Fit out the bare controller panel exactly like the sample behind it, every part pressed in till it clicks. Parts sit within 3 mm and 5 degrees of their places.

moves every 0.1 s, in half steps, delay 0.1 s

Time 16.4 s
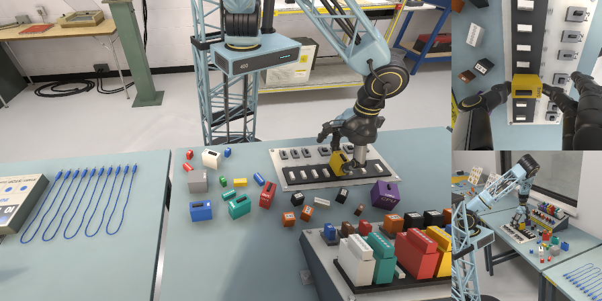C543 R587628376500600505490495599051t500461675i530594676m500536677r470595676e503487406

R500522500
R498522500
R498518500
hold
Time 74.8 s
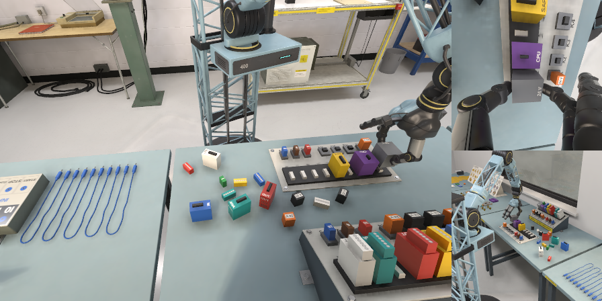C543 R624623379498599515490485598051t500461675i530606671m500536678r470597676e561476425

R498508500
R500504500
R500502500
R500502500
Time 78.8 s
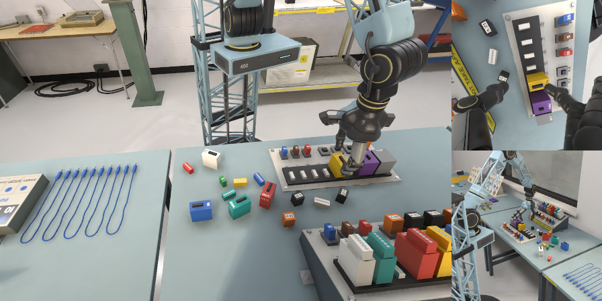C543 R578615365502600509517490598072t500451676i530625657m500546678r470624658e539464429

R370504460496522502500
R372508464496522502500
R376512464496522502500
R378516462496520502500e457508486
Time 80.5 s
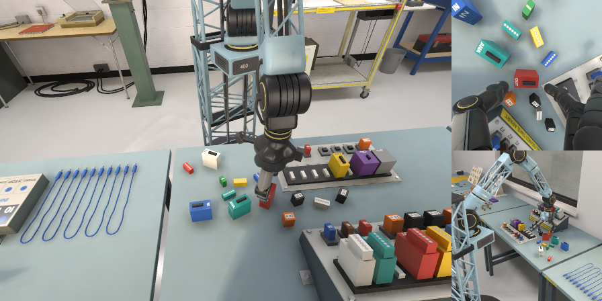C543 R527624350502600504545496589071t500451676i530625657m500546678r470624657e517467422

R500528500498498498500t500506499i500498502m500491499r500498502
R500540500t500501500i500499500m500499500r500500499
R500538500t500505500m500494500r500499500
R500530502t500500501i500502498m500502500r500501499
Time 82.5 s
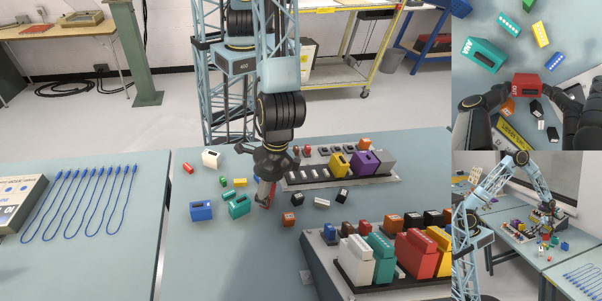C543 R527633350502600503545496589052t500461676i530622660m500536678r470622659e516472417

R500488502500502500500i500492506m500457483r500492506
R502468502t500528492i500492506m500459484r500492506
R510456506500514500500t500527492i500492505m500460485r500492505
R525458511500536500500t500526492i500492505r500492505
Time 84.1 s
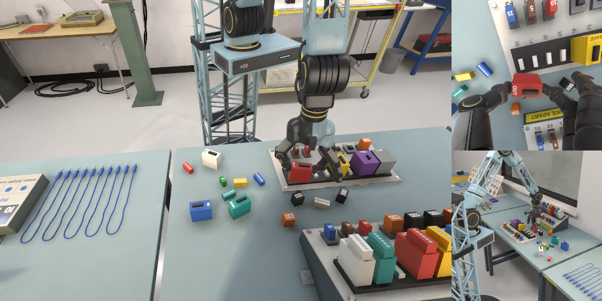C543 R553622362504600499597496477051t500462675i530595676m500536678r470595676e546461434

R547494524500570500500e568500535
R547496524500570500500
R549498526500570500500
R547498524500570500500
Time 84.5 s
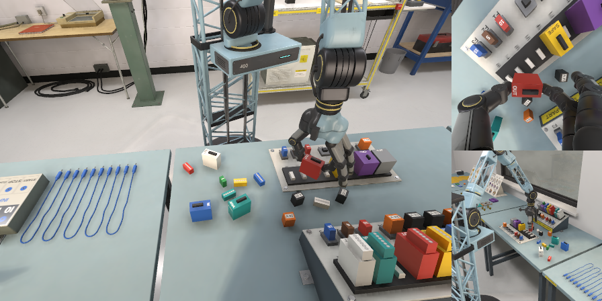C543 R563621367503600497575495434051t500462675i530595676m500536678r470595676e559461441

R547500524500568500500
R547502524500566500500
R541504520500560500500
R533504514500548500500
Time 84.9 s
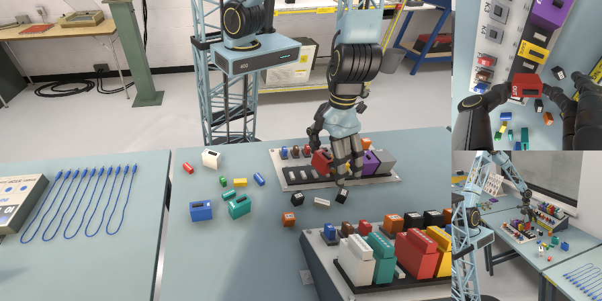C543 R572621372502600496535495406051t500462675i530595676m500536678r470595676e570462448

R520508509500530500500
R510510506500514500500
R504510502500506500500
R502508500
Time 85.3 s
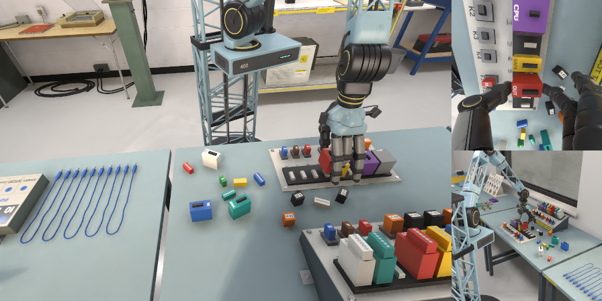C543 R577622374500600496511496401051t500462675i530595676m500536678r470595676e577465451

R500506500
R498506500
hold
R500504502
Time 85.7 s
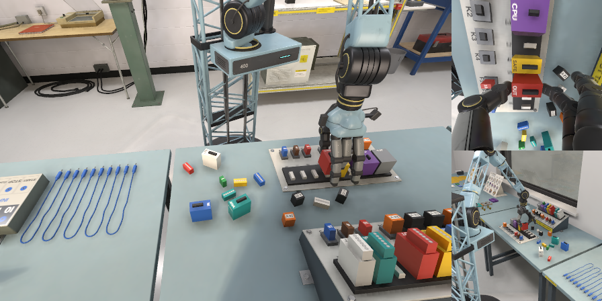C543 R577624374500600496510496401051t500462675i530595676m500536678r470595676e577465450

hold
R500500500
hold
hold
hold
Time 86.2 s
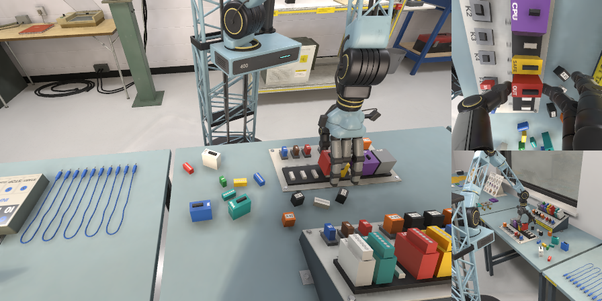C543 R577625374500600496510496401051t500462675i530595676m500536678r470595676e577466450

R502502502e508506502
R504506502
R506508502
R504506500
R502508500
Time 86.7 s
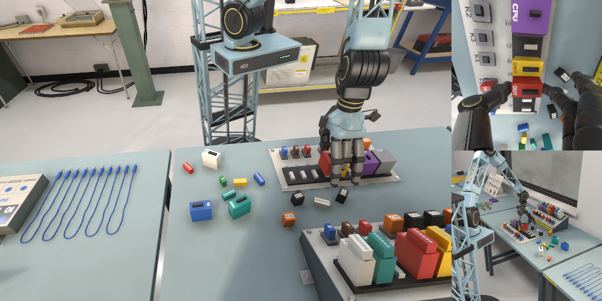C543 R578626375500600496510496401051t500462675i530595676m500536678r470595676e579467450

R500510500
R500514500
R500516500
R500520500
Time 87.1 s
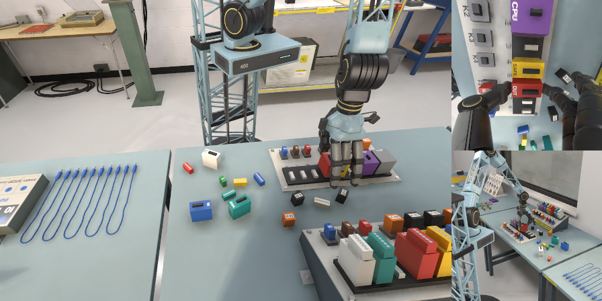C543 R578628375500600496510496401051t500462675i530595676m500536678r470595676e579468449

R500522500
hold
R498514498
Rt500526493m500461486
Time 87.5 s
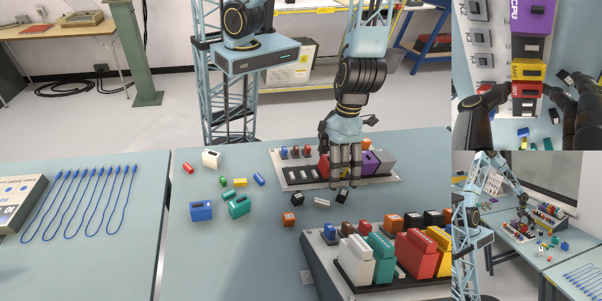C543 R578630375500600496510496401051t500462675i530595676m500536678r470595676e579469448

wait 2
R500510500t500514497m500479495
R500508500t500499500m500499500
R500506498m500500501
R500504498m500500501
R500498500t500500499m500500499
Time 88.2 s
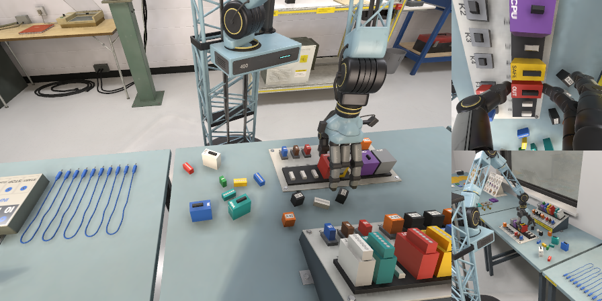C543 R578630375500600496510496401055t500459675i530595676m500538678r470595676e579469448

R498490500t500499500m500500499
R498472500t500496500i500502499m500505499r500502499
R490454496500502500500t500492500i500515492m500509500r500514492
R459444484500518500500i500517491r500517491
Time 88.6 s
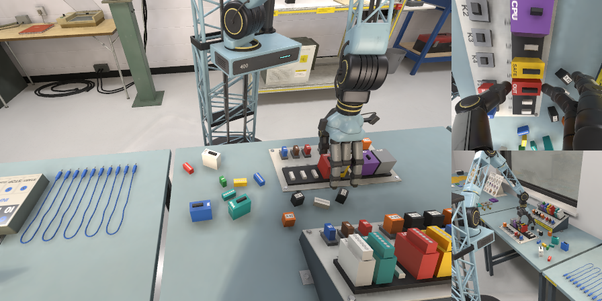C543 R578627375500600496510496401060t500457675i530596676m500541678r470597675e579468449

R420452470500536500500t500496500i500516490m500504500r500516490
R390470457500550500500i500515489r500514491e477498481
R376488454502554500500t500500501i500513490r500512491e480512463
R372498452500556500500r500508493e482522451
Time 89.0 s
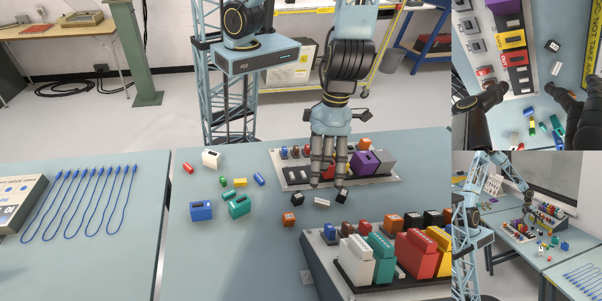C543 R561618368500600495484495401071t500452675i530618662m500546678r470619662e574464450

R369502450500556500500
R369502450500556502500i500502498r500505496
R369504450500558502500r500503497
R371504450500556502500r500503497
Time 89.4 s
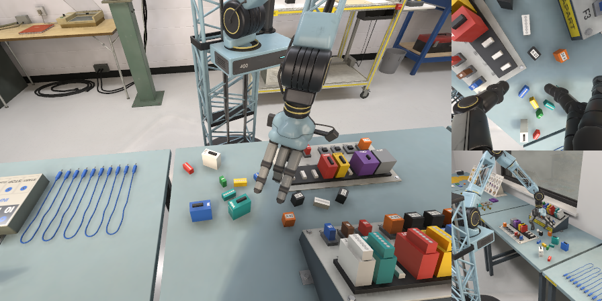C543 R535619358498600497447496415071t500452676i530624657m500546678r470621661e569468439

R370502452498556500500r500505496e471542437
R372502452498556500500r500503497
R372502452500556502500r500504497
R372502452500556502500r500505496
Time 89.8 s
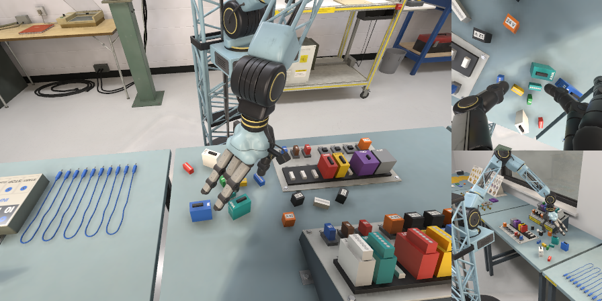C543 R509619348497600498418496443071t500452676i530624657m500546678r470620661e563477426

R376504452498556500500r500505496
R394506459498548500500e459550442
R416508468498536502500r500501499e470544453
R443510479498524502500e478532469
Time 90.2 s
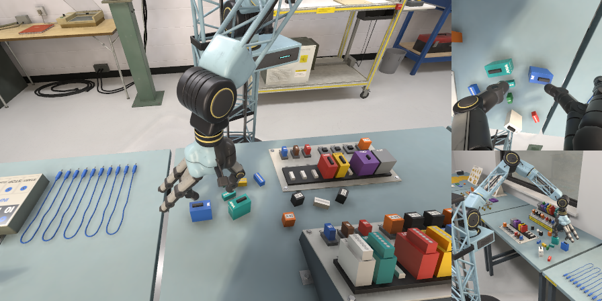C543 R488620340497600499404497472071t500452676i530625657m500546678r470624658e554487413

R463510488498516500500r500502498e483522479
R478512493498510500500e489516486
R492514496
R498512500
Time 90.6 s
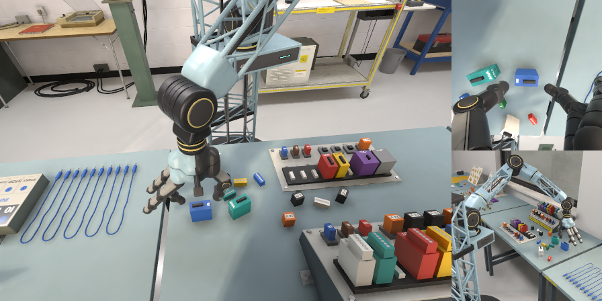C543 R479623337496600499401496486071t500452676i530625657m500546678r470623659e551492407

R500508500
hold
R500502500
hold
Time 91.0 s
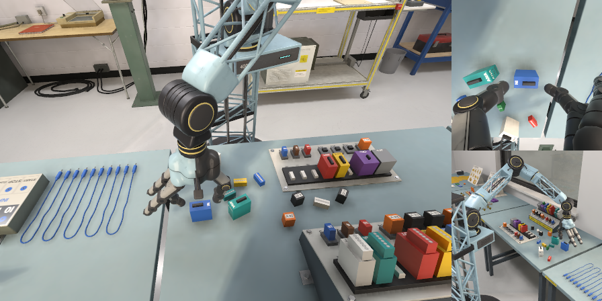C543 R479624337496600499401496486071t500452676i530625657m500546678r470623659e550493407

hold
hold
R500514500r500502498
R500528502502500500500t500506499i500498502m500491499r500501499
R500540502t500502500i500501500m500499501r500502498
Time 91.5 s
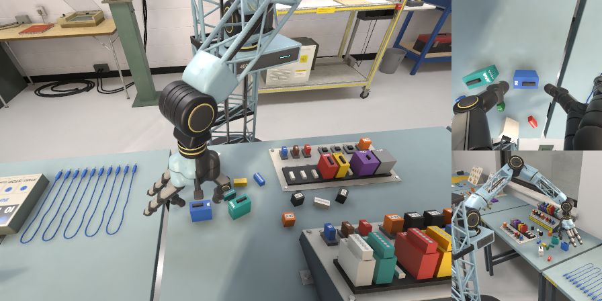C543 R479626337496600499401496486071t500452676i530624657m500546678r470623659e550494407

R500538502t500504499i500500501m500495500r500502498
R498528502t500499500i500501500m500502501r500504497
R498516500m500501500
R500506500r500502498
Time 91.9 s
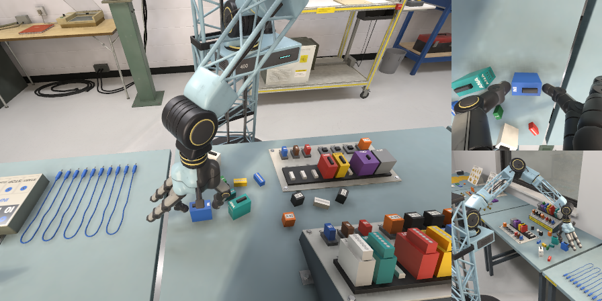C543 R478632337496600500401496486064t500455676i530624657m500542678r470623658e549498404

hold
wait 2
Rt500502500m500498500
Rt500505500m500495500
hold
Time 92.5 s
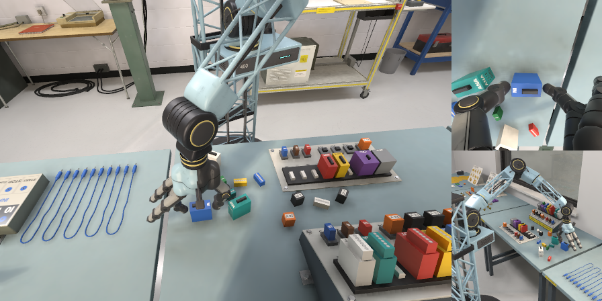C543 R479633337496600500401496486065t500455676i530625657m500543678r470625657e549498404

Rt500505500m500495500
Rt500505500m500495500
Rt500505500m500495500
Rt500506499i500499501m500491498r500499501
Rt500518495i500494505m500471491r500494505
Rt500530490i500493506m500455481r500493506
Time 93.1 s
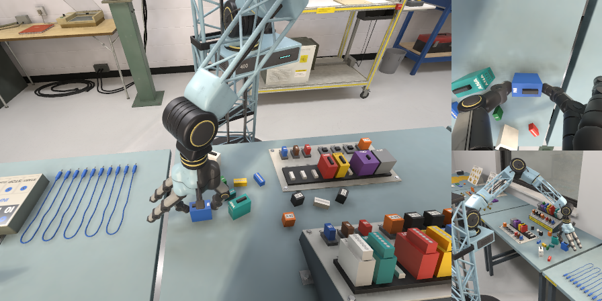C543 R479633337496600500401496486054t500460676i530625657m500538678r470624657e549498404

Rt500532489i500492506m500452480r500492506
R500496500t500532489i500492506m500453480r500492506
R502476502t500531490i500492506m500454481r500492506
R506454506500496500500t500530490i500492505m500456482r500492505
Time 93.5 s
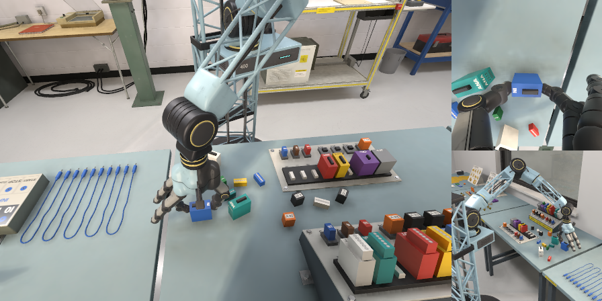C543 R479633337496600500401496486051t500462675i530615664m500536677r470615664e549498404

R531440529500486500500t500529491i500492505m500456483r500492505e526448541
R561440553500472500500i500492505m500457483r500492505e541430562
R588452574500462500500i500492505r500492505e550420580
R598466583500458500500i500492504m500458484r500492504
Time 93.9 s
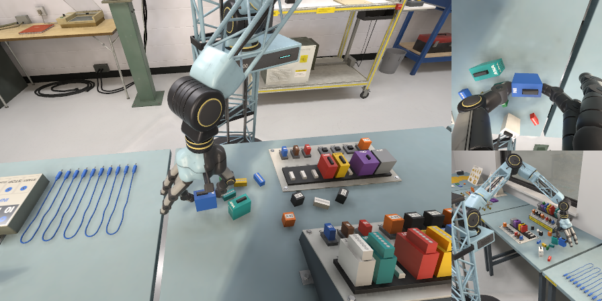C543 R484623342496600499403496476051t500462675i530606671m500536677r470605671e553488411

R604480585502456500500
R610482581502456500500t500528492i500495502r500496502
R616482577502454500500i500496502r500496501e536440586
R618484570502454500500e536446586
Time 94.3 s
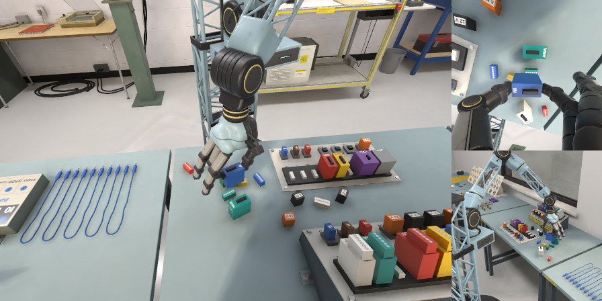C543 R505617359496600497414495449051t500462675i530597675m500536677r470597675e561472429

R621484562502452500500e532454583
R625484554502454500500e528460579
R628482544502454500500e528466573
R632482536502454500500e527474567
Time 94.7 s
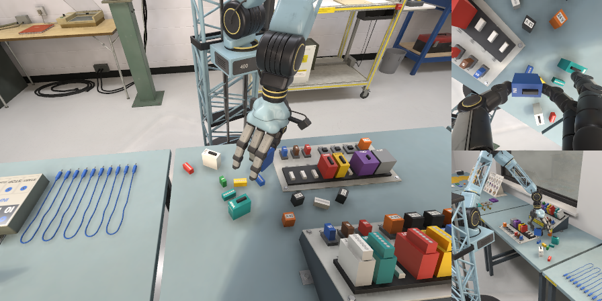C543 R529614372497600496436495424051t500462675i530594676m500536677r470594676e567462446

R633482526502452498500e527482559
R635484518502452498500
R637484507500454498500
R636484501500456500500
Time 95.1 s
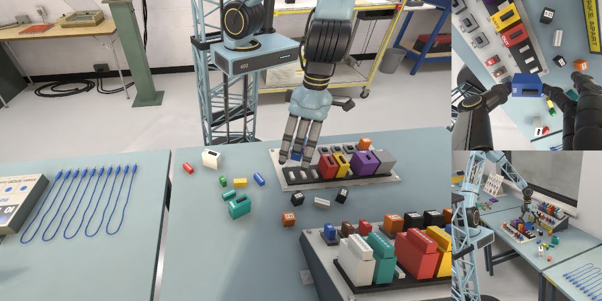C543 R556611378498600496464496407051t500462675i530594677m500536677r470594676e573458459

R634484498500456500500
R630488494502458500500
R610494491502466498500e528516507
R584498492500474498500e524516503
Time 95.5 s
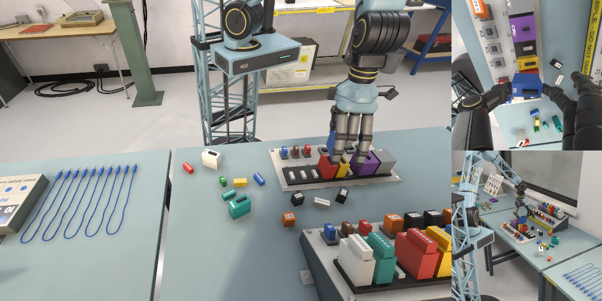C543 R583608378499600496494496400051t500462675i530594677m500536677r470594676e579459465

R554502493500482498500e516512499
R534504496500488498500
R516508497
R508510498
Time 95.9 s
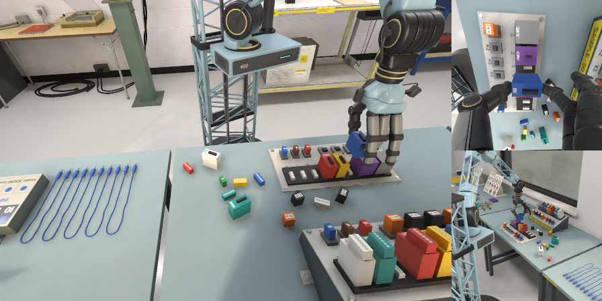C543 R596608377500600496509496400051t500462675i530594677m500536677r470594676e584462465

R502510500
R500508500
R500506500
R500504500
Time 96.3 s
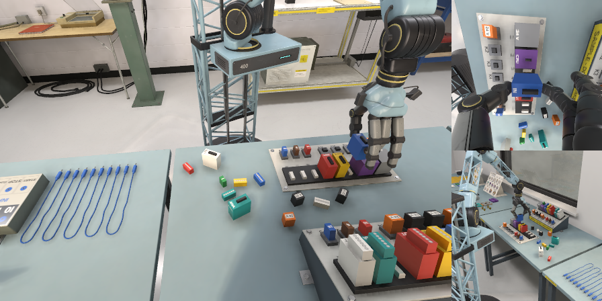C543 R597610377500600496509496401051t500462675i530594677m500536677r470594676e584463464

hold
R498502500
hold
R500500500
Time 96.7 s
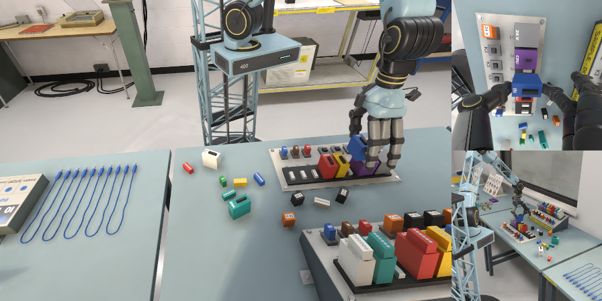C543 R597611377500600496509496401051t500462675i530594677m500536677r470594676e584463463

hold
hold
hold
R498516500
R498534502500498500500
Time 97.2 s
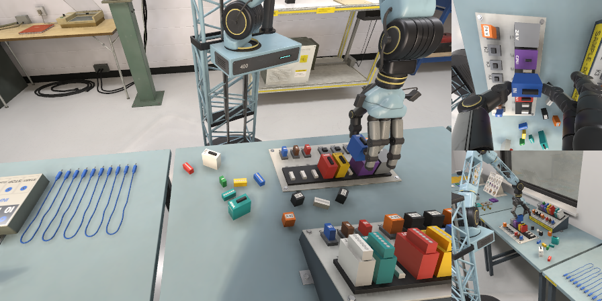C543 R597611376500600496509496401051t500462675i530594677m500536677r470594676e584463463

R498552502
R500556502
R500550502
R500536500
